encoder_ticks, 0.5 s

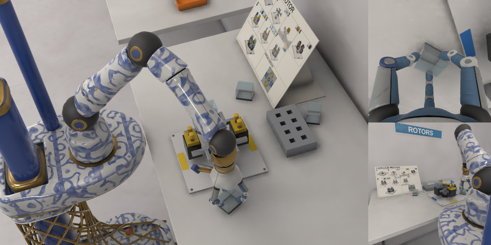R joints 14 40 -37 101 31 50 -93, 420 -311 945, 1 0 -100, 88 47 1, 46, tips 0 -30 145, 28 15 145, -28 15 145. Torso joints 582. Base. Camera 187 -1286 2358, 10 68 -73, 96 -26 -11
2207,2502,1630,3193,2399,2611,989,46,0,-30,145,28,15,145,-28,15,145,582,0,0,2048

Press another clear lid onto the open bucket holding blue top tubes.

2190,2457,1606,3175,2360,2667,1019,31,0,-8,136,-3,-1,130,2,-1,129,582,0,0,2048
